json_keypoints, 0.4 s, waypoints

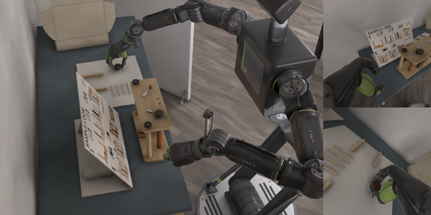R 495 -591 26, 0 1 -100, 100 -7 0, 26, tips 15 27 124, 24 68 125, 6 68 125, -10 40 61, -21 39 55. L 437 213 228, -13 -44 -89, -97 23 3, 36, tips 15 -21 124, 24 -73 126, 6 -72 125, -10 -40 66, -21 -39 59. Base. Camera 779 1195 1410, -20 -71 -68, -96 28 0
{"right": {"points": [495.1, -591.9, 146.4, 472.4, -589.5, 26.4, 518.1, -592.6, 26.5], "thumb": [15.1, 27.0, 123.8], "index": [23.9, 67.6, 124.8], "middle": [6.0, 68.1, 124.7], "ring": [-9.6, 39.7, 61.3], "little": [-20.6, 39.3, 55.4]}, "left": {"points": [452.1, 265.7, 334.6, 409.2, 219.7, 228.6, 463.9, 206.5, 227.1], "thumb": [14.8, -21.3, 124.0], "index": [23.7, -72.8, 125.5], "middle": [6.4, -72.4, 124.9], "ring": [-10.2, -40.1, 65.7], "little": [-21.0, -38.9, 59.2]}, "base": [0.0, 0.0, 0.000]}

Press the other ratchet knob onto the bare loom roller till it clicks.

{"right": {"points": [495.4, -591.9, 149.8, 480.1, -589.9, 29.8, 511.0, -592.0, 29.8], "thumb": [17.1, 44.7, 118.5], "index": [22.7, 58.4, 122.2], "middle": [6.0, 57.9, 121.2], "ring": [-9.6, 39.7, 58.2], "little": [-20.6, 39.3, 52.5]}, "left": {"points": [452.2, 265.0, 334.8, 409.2, 219.8, 228.5, 463.8, 206.0, 227.2], "thumb": [14.2, -20.6, 123.9], "index": [23.8, -72.9, 125.6], "middle": [6.2, -73.0, 125.2], "ring": [-10.3, -40.5, 65.5], "little": [-20.8, -38.8, 59.5]}, "base": [0.0, 0.4, 0.000]}
